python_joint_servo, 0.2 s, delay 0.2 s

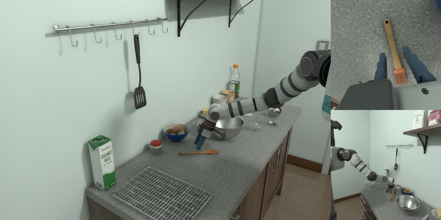R joints -2 48 66 58 -51 -18, 375 -518 54, 38 -2 -93, -7 -100 0, 42. Torso joints 930. Camera 680 589 721, -12 -92 -38, -99 14 -3
arm.servo_j([-0.035, 0.832, 1.158, 1.007, -0.891, -0.306])
arm.gripper.move(0.042)
torso.move(0.930)

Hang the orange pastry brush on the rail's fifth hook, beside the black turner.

arm.servo_j([0.023, 0.801, 1.066, 1.008, -0.884, -0.380])
